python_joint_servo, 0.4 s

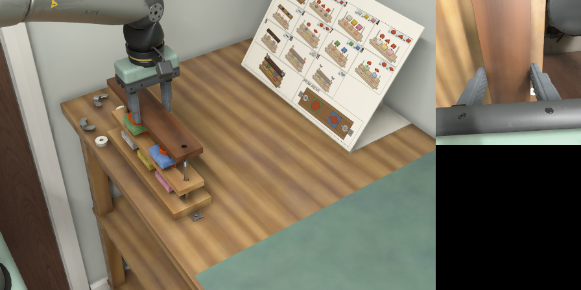R joints 21 10 34 106 -6 65 105, 470 69 976, 0 0 -100, -100 0 0, 55. Torso joints 397. Camera 90 -766 1662, 41 64 -65, 84 -54 0
arm.servo_j([0.372, 0.175, 0.595, 1.859, -0.107, 1.141, 1.827])
arm.gripper.move(0.055)
torso.move(0.397)

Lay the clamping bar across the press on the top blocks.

arm.servo_j([0.366, 0.188, 0.589, 1.892, -0.115, 1.092, 1.834])
arm.gripper.move(0.045)
